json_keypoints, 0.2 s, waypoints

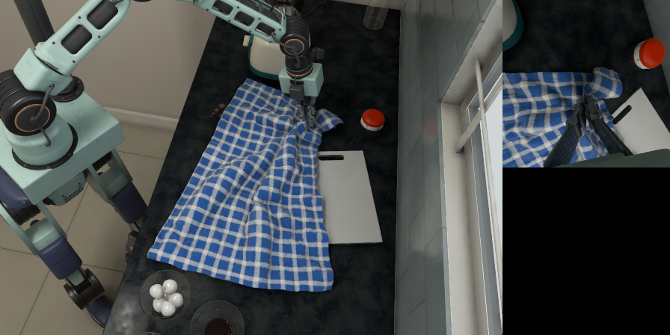R 395 555 44, 20 13 -97, 90 37 24, 2. Camera 818 -171 1029, -36 42 -83, 73 68 3
{"arm": {"points": [370.4, 539.1, 160.3, 384.8, 550.9, 41.3, 404.6, 558.9, 46.5]}}

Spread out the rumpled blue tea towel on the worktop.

{"arm": {"points": [369.8, 537.6, 156.1, 365.1, 541.5, 32.5, 419.6, 563.6, 45.8]}}
